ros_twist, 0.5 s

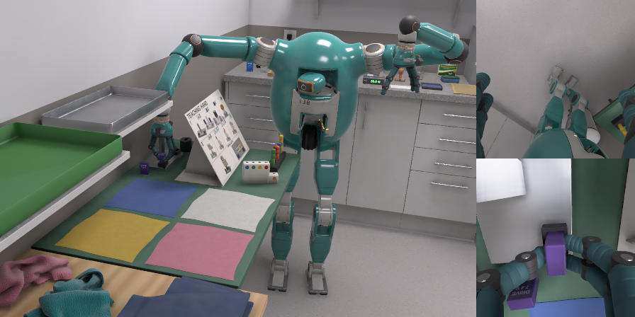R 424 -592 51, -1 0 -100, 17 99 0, 11, tips 0 -14 143, 12 14 145, -12 14 145. L 337 299 353, 0 0 -100, 50 -87 0, 126, tips 0 75 145, 12 -74 147, -12 -74 147. Base. Camera 2250 -128 776, -93 -8 -36, -10 99 3

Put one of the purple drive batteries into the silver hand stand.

right_twist: {linear: {x: 0.000, y: 0.000, z: 0.021}, angular: {x: 0.00, y: 0.00, z: 0.00}}
right_gripper: {position: 0.000}
right_thumb: {thumb_x: 0.000, thumb_y: 0.000, thumb_z: 0.000}
right_index: {index_x: 0.000, index_y: 0.000, index_z: 0.000}
right_middle: {middle_x: 0.000, middle_y: 0.000, middle_z: 0.000}
left_twist: {linear: {x: 0.000, y: 0.000, z: 0.000}, angular: {x: 0.00, y: 0.00, z: 0.00}}
left_gripper: {position: 0.126}
left_thumb: {thumb_x: 0.000, thumb_y: 0.000, thumb_z: 0.000}
left_index: {index_x: 0.000, index_y: 0.000, index_z: 0.000}
left_middle: {middle_x: 0.000, middle_y: 0.000, middle_z: 0.000}
cmd_vel: {linear: {x: 0.000, y: 0.000}, angular: {z: 0.000}}
